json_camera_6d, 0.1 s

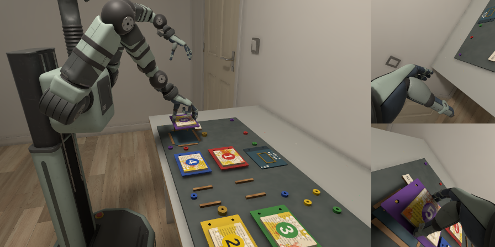R -6 -21 989, 3 93 37, 97 -12 20, 75, tips 12 -6 105, 20 82 105, 6 82 105, -9 36 47. L -27 -339 1218, 2 92 39, -100 3 -1, 81, tips 13 10 103, 18 -89 104, 3 -89 105, -11 -90 102. Base. Camera 469, -2 -92 -39
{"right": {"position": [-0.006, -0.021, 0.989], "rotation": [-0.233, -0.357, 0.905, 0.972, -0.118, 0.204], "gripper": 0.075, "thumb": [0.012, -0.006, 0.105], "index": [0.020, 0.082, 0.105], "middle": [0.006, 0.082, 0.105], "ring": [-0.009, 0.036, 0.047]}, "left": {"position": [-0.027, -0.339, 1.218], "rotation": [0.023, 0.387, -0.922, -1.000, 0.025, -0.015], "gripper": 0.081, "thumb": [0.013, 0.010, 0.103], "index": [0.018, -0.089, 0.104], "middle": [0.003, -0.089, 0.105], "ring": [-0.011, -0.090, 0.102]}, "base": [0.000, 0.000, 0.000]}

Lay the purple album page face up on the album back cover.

{"right": {"position": [-0.006, -0.017, 0.991], "rotation": [-0.233, -0.356, 0.905, 0.972, -0.118, 0.204], "gripper": 0.060, "thumb": [0.013, 0.015, 0.107], "index": [0.019, 0.071, 0.106], "middle": [0.005, 0.071, 0.105], "ring": [-0.009, 0.036, 0.047]}, "left": {"position": [-0.027, -0.339, 1.218], "rotation": [0.023, 0.387, -0.922, -1.000, 0.025, -0.015], "gripper": 0.081, "thumb": [0.013, 0.010, 0.103], "index": [0.018, -0.089, 0.104], "middle": [0.003, -0.089, 0.105], "ring": [-0.011, -0.090, 0.102]}, "base": [0.000, 0.000, 0.000]}
